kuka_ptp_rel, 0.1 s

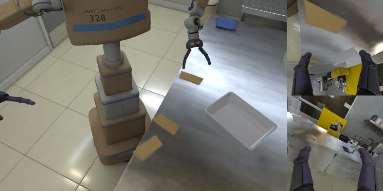R joints -34 67 10 79 -5 60 118, 370 -479 1073, 73 68 -7, 64 -65 42, 126, tips 0 -74 146, 0 74 147. L joints 26 97 -102 133 26 -31 -34, 232 438 934, 57 -2 -82, 27 95 16, 126, tips 0 75 146, 0 -74 147. Torso joints 622. Camera 1054 -179 1809, -61 22 -76, 33 94 1

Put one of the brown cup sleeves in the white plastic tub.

L: PTP_REL {A1 -0.31, A2 -1.56, A3 0.27, A4 0.81, A5 -0.16, A6 -4.06, A7 -10.02}
